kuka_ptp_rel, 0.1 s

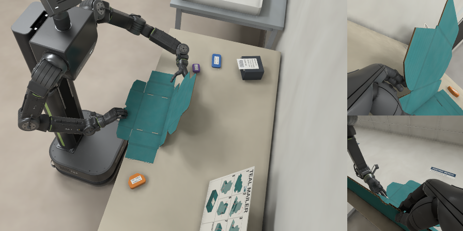R joints -28 19 -27 98 -12 40 15, 313 -29 814, 68 61 -41, 33 25 91, 0, tips 15 34 104, 18 44 106, 3 44 104, -10 43 101, -22 41 91. L joints 27 40 -34 66 128 -61 -11, 521 191 887, -31 -91 -26, -95 30 10, 52, tips 12 -6 104, 18 -71 105, 4 -71 105, -11 -71 102, -23 -73 92. Torso joints 763. Base. Camera 795 -928 2373, -13 52 -84, 95 32 6

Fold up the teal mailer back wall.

R: PTP_REL {A1 -1.15, A2 0.16, A3 0.13, A4 0.41, A5 0.01, A6 0.57, A7 -0.49}
L: PTP_REL {A1 -1.68, A2 1.94, A3 1.43, A4 0.34, A5 1.31, A6 -1.55, A7 -0.89}
L: GRIP(51.3)
